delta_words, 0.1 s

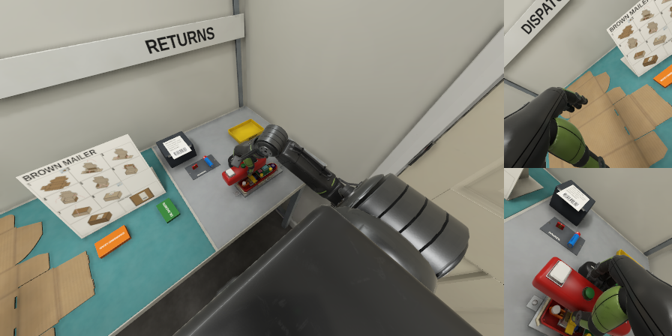R -27 507 403, -1 100 -2, -63 1 78, 43, tips 17 17 125, 20 75 125, 4 74 125, -12 73 122, -27 71 110. L -552 322 -93, 0 100 0, 62 0 -78, 96, tips 15 12 123, 21 -106 124, 4 -106 125, -13 -107 122, -28 -104 102. Base. Head -39 52. Camera 595, 0 78 62, 100 0 0

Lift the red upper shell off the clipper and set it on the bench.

R left 59 near 11 tipaway 0 close 15t498537488i500479495m501488497r501494499l500501500 L left 1 down 1 B500500500
